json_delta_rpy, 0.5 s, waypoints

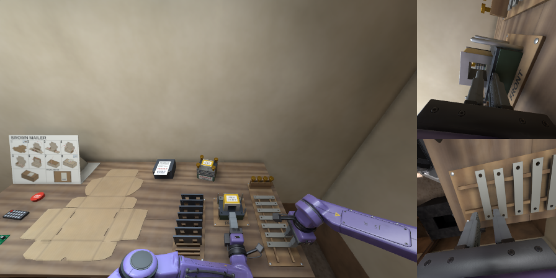R 333 -380 916, 0 1 -100, 99 -17 0, 27. L 465 -179 899, 98 -17 -5, -5 1 -100, 16. Base. Camera 137 -14 1565, 82 -13 -56, -16 -99 0

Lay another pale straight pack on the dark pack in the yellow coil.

{"right": {"position": {"x": -3.6, "y": -29.1, "z": -47.6}}, "left": {"position": {"x": 0.3, "y": -0.1, "z": -0.2}}}
